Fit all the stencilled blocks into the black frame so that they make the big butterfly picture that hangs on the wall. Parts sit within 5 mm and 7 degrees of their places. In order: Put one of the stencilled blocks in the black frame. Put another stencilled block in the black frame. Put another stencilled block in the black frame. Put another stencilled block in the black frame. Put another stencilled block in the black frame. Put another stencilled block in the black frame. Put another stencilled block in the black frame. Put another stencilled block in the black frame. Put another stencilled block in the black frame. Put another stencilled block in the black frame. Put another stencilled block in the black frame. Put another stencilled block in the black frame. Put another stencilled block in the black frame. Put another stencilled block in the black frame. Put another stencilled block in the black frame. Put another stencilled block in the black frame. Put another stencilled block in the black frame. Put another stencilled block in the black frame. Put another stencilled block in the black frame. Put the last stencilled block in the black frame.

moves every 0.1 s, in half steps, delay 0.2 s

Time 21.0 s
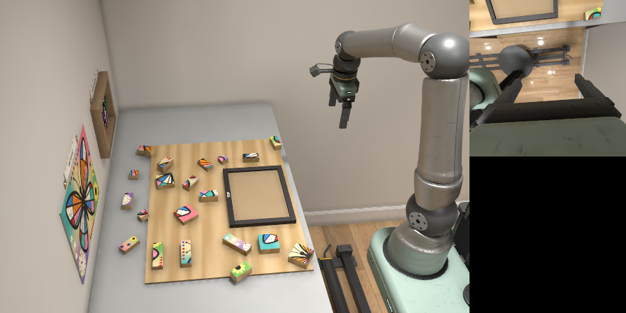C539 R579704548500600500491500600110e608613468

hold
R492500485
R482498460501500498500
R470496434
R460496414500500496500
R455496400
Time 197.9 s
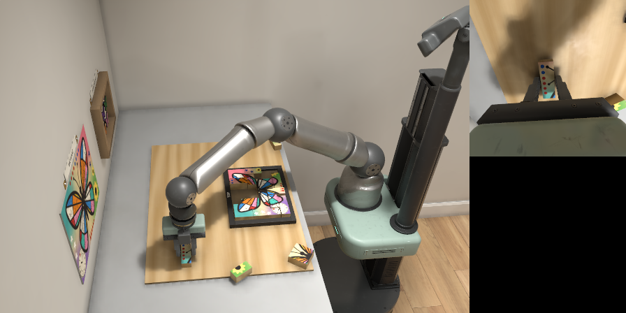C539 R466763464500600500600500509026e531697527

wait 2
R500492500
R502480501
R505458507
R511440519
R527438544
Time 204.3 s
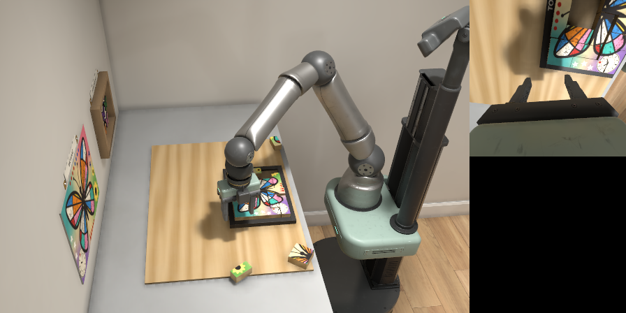C539 R503749481500600500592500539068e556669548

R504508391500476500500e456544430
R503512397499480502500e466544428
R504518424499486502500
R503522453
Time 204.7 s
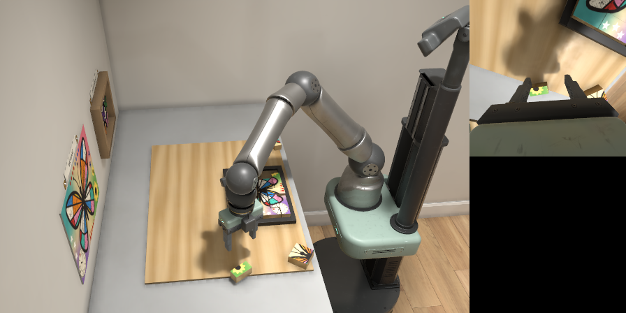C539 R504750457500600501582499557068e546678533

R500518478498498499500
R500512491
hold
R500502500
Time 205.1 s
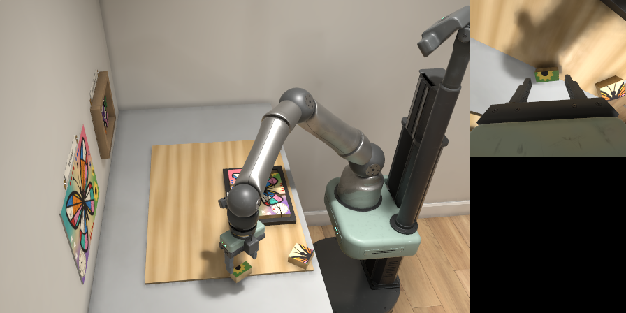C539 R505755447500600500579500561068e543682527

hold
hold
hold
R500508500
R500518500500498500500
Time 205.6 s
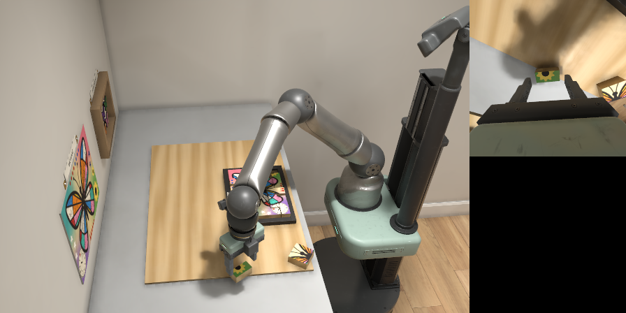C539 R504755447500600500580500561068e543682528

R500524500
R500522500
R500516500
R500508500
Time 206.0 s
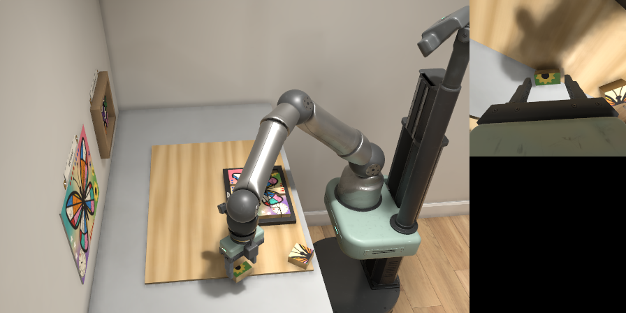C539 R505759447500600500579500561068e542683527

hold
R500502500500500500480
hold
hold
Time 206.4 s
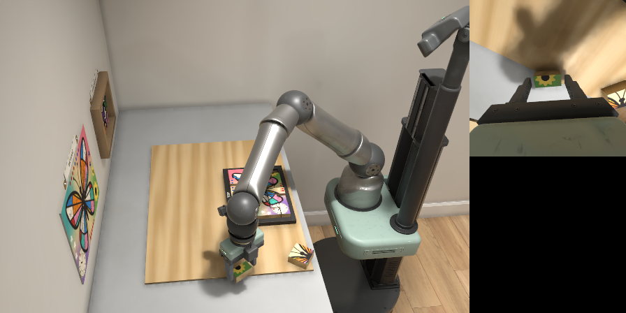C539 R505760447500600500579500561068e542683527

hold
hold
hold
hold
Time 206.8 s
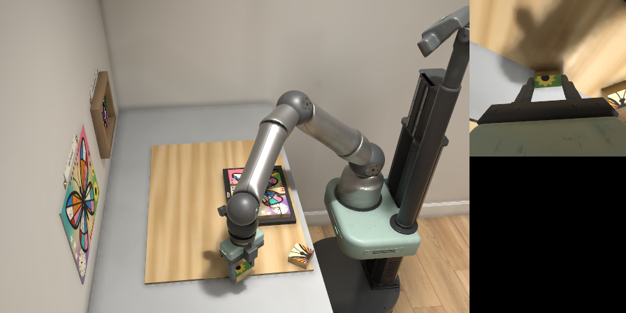C539 R504761447500600500579500561054e542683527

hold
R500492500
R501480503500498500500
R504456515500486500500e508484520
R508438535500470500500e513474537
R518444569500454500500e525462568
R526462597500442500500e534456590
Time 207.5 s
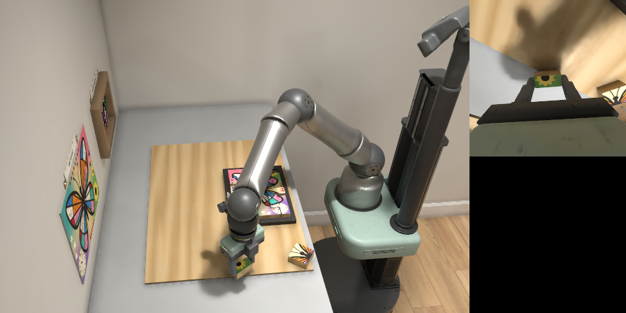C539 R505754449500600500574500567054e544680532

R528480607500434500500e535462597
R526494602501432498500e533472592
R523500595503430499500e528482585
R522500588503430499500e525492581
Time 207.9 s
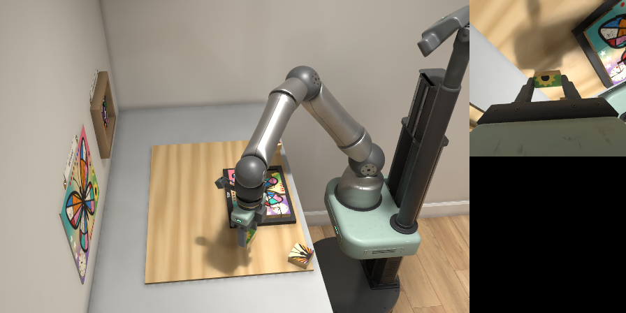C539 R510747470500600499537501593054e552671552

R521500581501430498500e520500578
R521500577501430498500e516506581
R521500577500430500500e512514581
R519502576500430500500e511522583
